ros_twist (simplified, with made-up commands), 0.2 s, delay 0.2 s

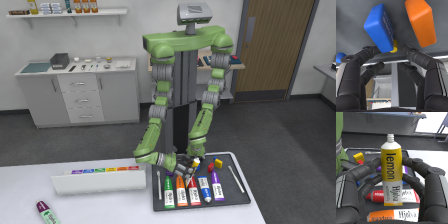R 556 -258 153, 40 85 -33, 92 -39 11, 31, tips 18 -24 145, 18 23 145, -18 26 146, -18 -26 146. L 398 -146 34, -34 21 -92, -53 -85 0, 28, tips 19 22 146, 18 -22 146, -18 -22 146, -18 22 146. Base. Camera 1247 -691 1005, -77 34 -55, 41 91 -1

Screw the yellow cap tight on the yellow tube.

right_twist: {linear: {x: 0.000, y: 0.000, z: 0.000}, angular: {x: 0.00, y: 0.00, z: 0.00}}
right_gripper: {position: 0.016}
right_thumb: {thumb_x: 0.000, thumb_y: 0.000, thumb_z: 0.000}
right_index: {index_x: 0.000, index_y: 0.000, index_z: 0.000}
right_middle: {middle_x: 0.000, middle_y: 0.000, middle_z: 0.000}
right_ring: {ring_x: 0.000, ring_y: 0.000, ring_z: 0.000}
left_twist: {linear: {x: 0.000, y: 0.000, z: -0.002}, angular: {x: 0.00, y: 0.00, z: 0.00}}
left_gripper: {position: 0.017}
left_thumb: {thumb_x: 0.000, thumb_y: 0.000, thumb_z: 0.000}
left_index: {index_x: 0.000, index_y: 0.007, index_z: 0.000}
left_middle: {middle_x: 0.000, middle_y: 0.000, middle_z: 0.000}
left_ring: {ring_x: 0.000, ring_y: 0.000, ring_z: 0.000}
cmd_vel: {linear: {x: 0.000, y: 0.000}, angular: {z: 0.00}}
